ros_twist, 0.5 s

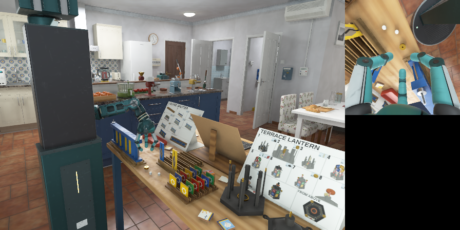R -134 -372 132, 0 0 -100, 89 46 0, 45, tips 0 -33 153, 26 15 153, -25 15 152. Base. Camera -1031 190 589, 74 -62 -25, -64 -77 2

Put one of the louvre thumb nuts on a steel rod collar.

twist: {linear: {x: 0.001, y: 0.001, z: -0.077}, angular: {x: 0.00, y: 0.00, z: 0.00}}
gripper: {position: 0.040}
thumb: {thumb_x: 0.000, thumb_y: 0.008, thumb_z: 0.000}
index: {index_x: -0.001, index_y: 0.000, index_z: 0.000}
middle: {middle_x: 0.002, middle_y: 0.000, middle_z: -0.001}
cmd_vel: {linear: {x: 0.000, y: 0.000}, angular: {z: 0.000}}
